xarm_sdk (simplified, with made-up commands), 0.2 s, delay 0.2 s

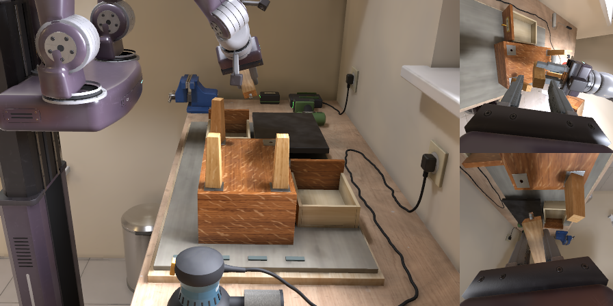R 427 -31 314, 20 66 -73, -96 0 -26, 29. L 412 36 370, 19 -68 -71, -18 -73 66, 51. Base. Camera 390 -1136 589, 0 92 -39, 100 1 1
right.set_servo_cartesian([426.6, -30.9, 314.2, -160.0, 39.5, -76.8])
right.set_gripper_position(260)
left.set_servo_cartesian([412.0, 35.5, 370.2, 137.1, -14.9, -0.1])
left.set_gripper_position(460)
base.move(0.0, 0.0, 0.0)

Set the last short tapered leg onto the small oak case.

right.set_servo_cartesian([426.0, -31.5, 325.3, -160.0, 39.5, -76.8])
right.set_gripper_position(0)
left.set_servo_cartesian([412.0, 35.6, 381.4, 137.1, -14.9, -0.1])
base.move(-0.1, 0.1, 0.0)
